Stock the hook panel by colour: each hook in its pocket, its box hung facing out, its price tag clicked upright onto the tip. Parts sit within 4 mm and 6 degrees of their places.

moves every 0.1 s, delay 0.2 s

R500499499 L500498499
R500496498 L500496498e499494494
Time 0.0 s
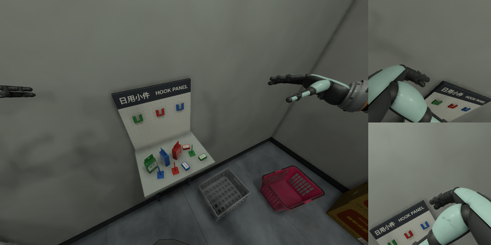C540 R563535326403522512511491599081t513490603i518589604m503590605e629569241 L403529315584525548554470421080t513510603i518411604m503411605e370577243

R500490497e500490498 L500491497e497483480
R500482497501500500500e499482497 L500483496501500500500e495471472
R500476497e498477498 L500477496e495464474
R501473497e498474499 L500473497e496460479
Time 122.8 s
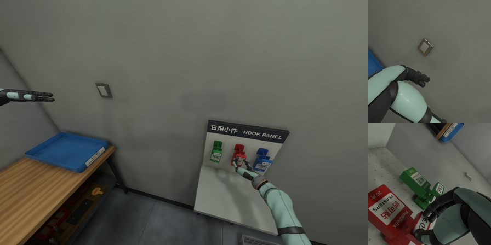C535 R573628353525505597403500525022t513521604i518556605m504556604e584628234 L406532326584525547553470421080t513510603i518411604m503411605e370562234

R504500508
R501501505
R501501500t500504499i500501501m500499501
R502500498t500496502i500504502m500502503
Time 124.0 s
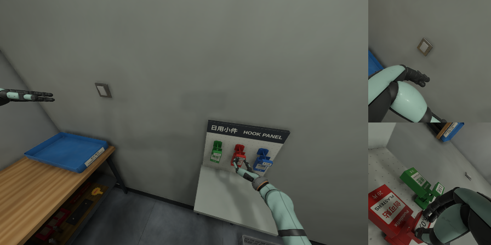C535 R572629350525506597403500525024t513522605i518557605m503559606e583629229 L406532326584525547553470421080t513510603i518411604m503411605e369562231

R495491473t500499500i500502500m500498499
R493487469t500494500i500507500m500502499e492504472
R492484466t500489500i500512500m500509500e489503470
R493484470t500484500i500516500m500515500e491501473
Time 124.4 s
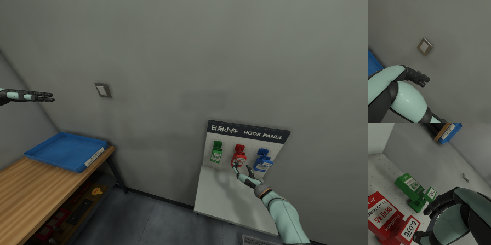C535 R570626339525506597403500525032t513517604i518561605m503563606e581630218 L406532326584525547553470421080t513510603i518411604m503411605e369562231

R495487477t500482500i500517500m500517500e493500479
R498492487e496500488
hold
hold
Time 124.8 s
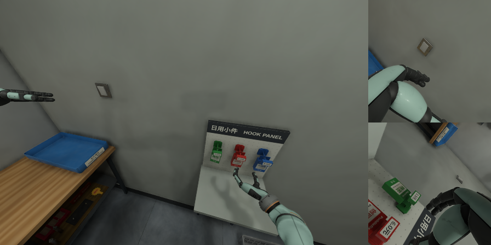C535 R567621327525506597403500525066t512500605i518579606m503579606e578631209 L406532326584525547553470421080t513510603i518411604m503411605e369562232

hold
hold
hold
R497502504t500502501i500499500
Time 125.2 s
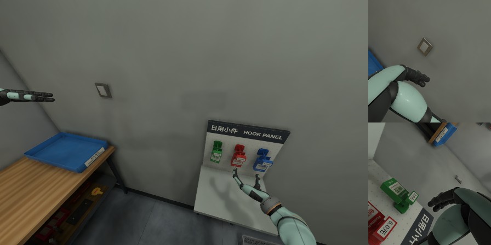C535 R566620327525506597403500525075t512495604i518582606m503583606e578631209 L406532326584525547553470421080t513510603i518411604m503411605e369562231

R493506509499501501500t500508501i500496501m501498500
R487512516497502501500t500503501i500499501m500499500e490503515
R482516523496502502500t500508501i500495501m500497500e493503521
R479520528495503502500t500512501i499492501m500496500e492502526
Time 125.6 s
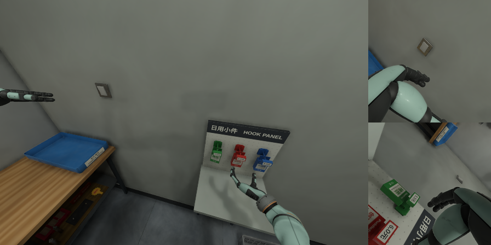C535 R564623330526507596403499526070t513499605i518581606m503582606e576631211 L406532326584525547553470421080t513510603i518411604m503411605e369562232

R476522530494503502500t501514500i499491500m500495500e490501529
R475521531494503502500t501511500i500493500e487500531
R477521532494504502500t500488498i500508498m500503500e481499532
R479520532494504503500e474497532
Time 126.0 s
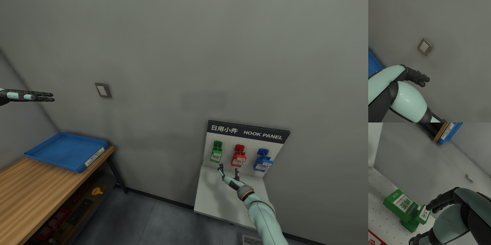C535 R552633344530516594405499531050t513512606i517572607m503577606e571632225 L406532326584525547553470421080t513510603i518411604m503411605e369562231

R481517531494503503500
R487512526495503502500
R494507519496503502500e490495520
R498503509
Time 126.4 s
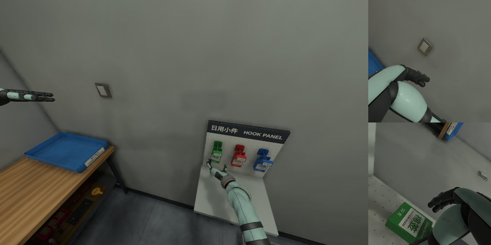C535 R545641356534523591407498535070t513498605i517581605m503581606e563631236 L406532326584525547553470421080t513510603i518411604m503411605e369562231

R501500502499500500500
hold
hold
R503499507
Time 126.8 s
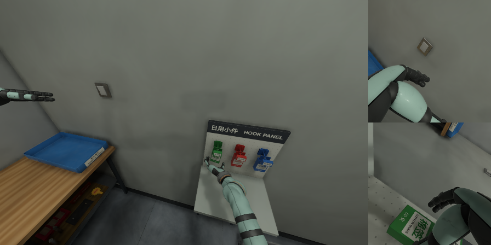C535 R544642360536526590407498537072t513497604i517582605m503581606e561629241 L406532326584525547553470421080t513510603i518411604m503411605e369562231

R505499515e512494517
R506499516
R506499513
R504499511
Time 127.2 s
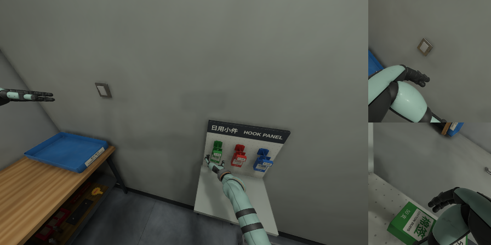C535 R545642365536526590407498537072t513497604i517582605m503581605e564627247 L406532326584525547553470421080t513510603i518411604m503411605e369562231

R504498509
hold
R501499500
hold
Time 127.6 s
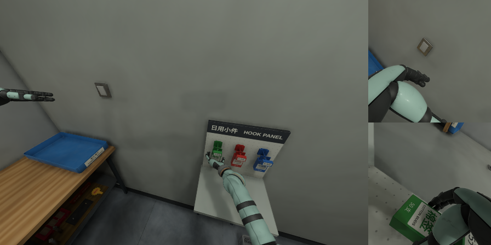C535 R546642369536526590407498537072t513497604i517582605m503581605e566625250 L406532326584525547553470421080t513510603i518411604m503411605e369562231

Rt500505500i500494500m500496500
hold
Rt500505500i500494500m500495500
Rt500505500i500494500m500495500
Rt500505500i500494500m500495500
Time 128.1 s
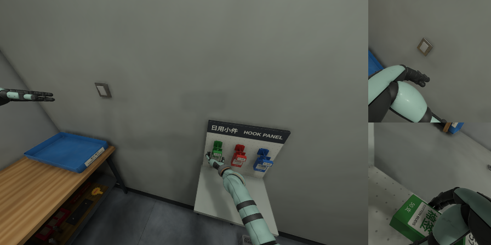C535 R546642369536526590407498537064t513501605i517577605m503578605e566625251 L406532326584525547553470421080t513510603i518411604m503411605e369562231

Rt500505500i500494500m500495500
Rt500504500i500494500m500495500
Rt500504500i500494500m500495500
Rt500499500i501500500m500495500
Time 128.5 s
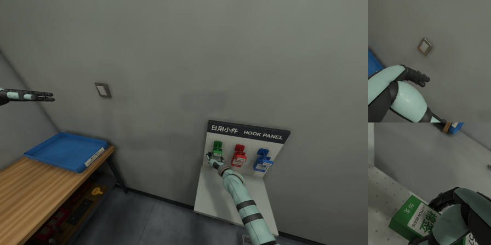C535 R546642369536526590407498537054t513506605i517571605m503573606e566625251 L406532326584525547553470421080t513510603i518411604m503411605e369562231

Rm500495500
Rt500504500i500498500m500500499
Rt500506500
hold
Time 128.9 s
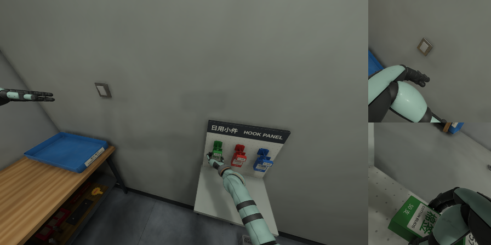C535 R546642369536526590407498537052t513504604i518570605m503569606e566625251 L406532326584525547553470421080t513510603i518411604m503411605e369562231

Rt500504500m500499500
hold
Ri500497500
hold
R501497500500498500500
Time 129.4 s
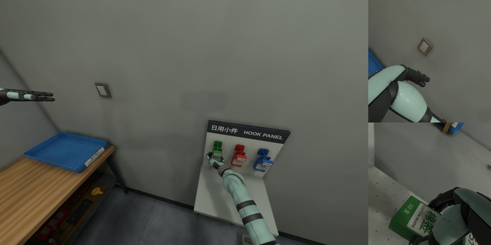C535 R546642369536526590407498537051t513506604i518569605m503570605e566625251 L406532326584525547553470421080t513510603i518411604m503411605e369562231

R501496499500495500500
R502497499499493500500
R503499499499491499500
R503500499499493499500
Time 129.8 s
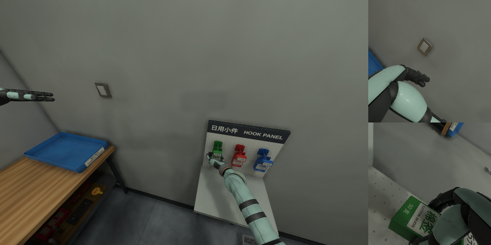C535 R546642369530527592405499531051t513506604i518569605m503570605e573624252 L406532326584525547553470421080t513510603i518411604m503411605e369562231

hold
R501499499
hold
hold
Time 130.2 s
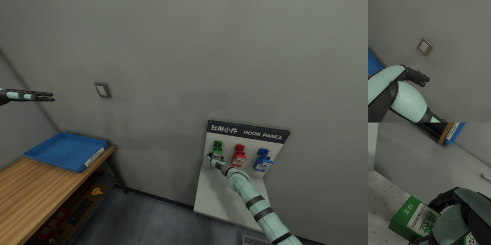C535 R546642369524528593403500526051t513506604i518569605m503570605e579621254 L406532326584526547553470421080t513510603i518411604m503411605e369562231

hold
hold
R502498499
hold
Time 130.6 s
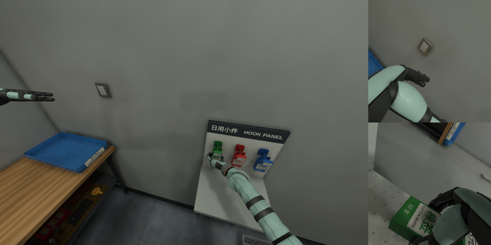C535 R547642369524528593403500525051t513506604i518569605m503570605e580621254 L406532326584525547553470421080t513510603i518411604m503411605e369562231

hold
hold
R500497499500499501500
R500496499499499503500
R500498499499499503500
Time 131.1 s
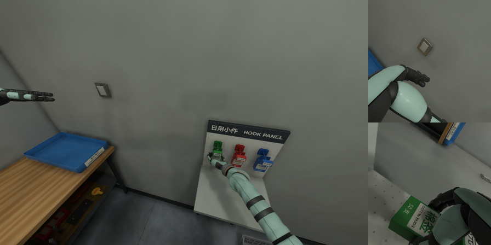C535 R547642369524528593403500525051t513506604i518569605m503570605e581621254 L406532326584525547553469421080t513510603i518411604m503411605e369562231

R501501500499500503500
hold
R500499499
hold
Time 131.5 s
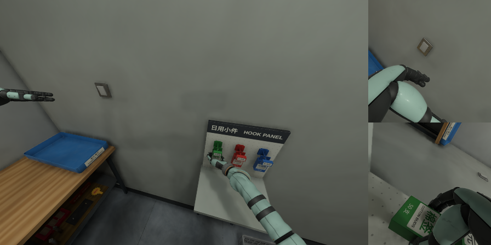C535 R546642369522530593403496525051t513506604i518569605m503570605e582620255 L406532326584525547553470421080t513510603i518411604m503411605e369562231

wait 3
Rt500502500i500499500m500499500
Rt500501500i500499500m500499500
Rt500499500i500501500m500501500
Rt500498500i500502500m500502500
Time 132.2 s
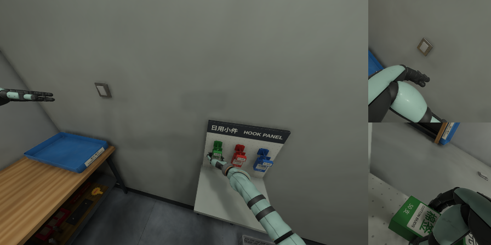C535 R546642369522530593403496525051t513506604i518569605m503570605e582620255 L406532326584525547553470421080t513510603i518411604m503411605e369562231

Rt500497500i500503500m500503500
Ri500503500m500503500
Rt500499500i500504500m500503500
hold
R499499495t500496500i500506500m500506500
R497499487
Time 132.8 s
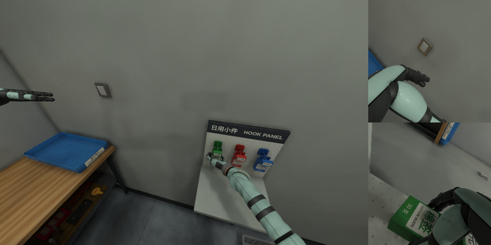C535 R546642369522530593403496525057t512503604i518573605m503573605e582620255 L406532326584525547553470421080t513510603i518411604m503411605e369562231

R496498480
R496497477
R495495475t500496500i500505500m500504500
R494492473m500504500
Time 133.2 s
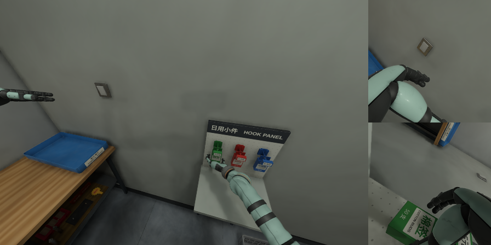C535 R545642363522530593403496525067t512500604i518578605m503579605e579625247 L406532326584525547553469421080t513510603i518411604m503411605e369562231

R493488471e488512471
R493484468e491510471
R493485470e498506474
R495488476e503503481
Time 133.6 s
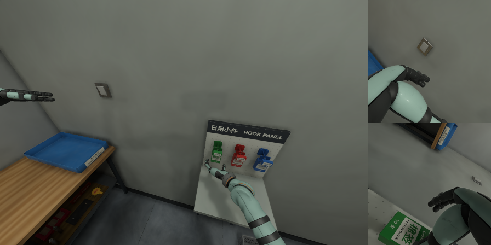C535 R542639352522530593403496525074t512496604i518583605m503583605e575629238 L406532326584525547553470421080t513510603i518411604m503411605e369562231

R497492485e504501489
R500496494e502500496
Re501500499
hold
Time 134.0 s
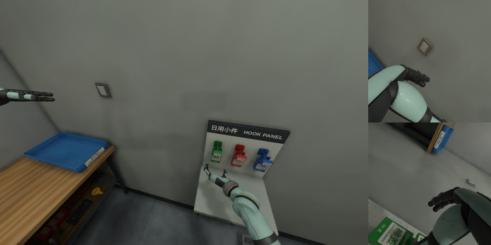C535 R539634342522530593403496525075t512496604i518583605m503583605e576631229 L406532326584525547553470421080t513510603i518411604m503411605e369562232

hold
hold
hold
R500499500
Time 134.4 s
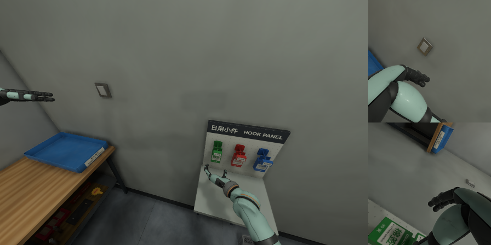C535 R539634342522530593403496525075t512496604i518583605m503583605e576631229 L406532326584525547553470421080t513510603i518411604m503411605e369562231

hold
hold
hold
hold
hold
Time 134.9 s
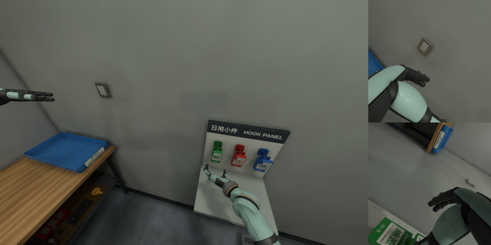C535 R539634342522530593403496525075t512496604i518583605m503583605e576631229 L406532326584525547553470421080t513510603i518411604m503411605e369562231

hold
hold
hold
hold
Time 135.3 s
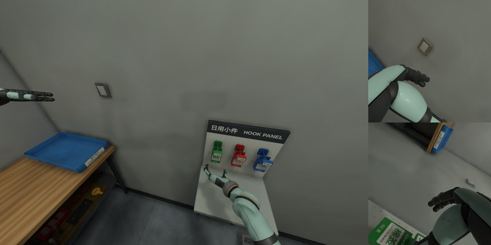C535 R539634342522530593403496525075t512496604i518583605m503583605e576631229 L406532326584525547553470421080t513510603i518411604m503411605e369562231

hold
hold
hold
hold
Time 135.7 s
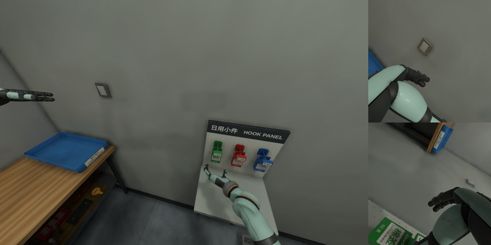C535 R539634342522530593403496525075t512496604i518583605m503583605e576631229 L406532326584525547553470421080t513510603i518411604m503411605e369562231

done
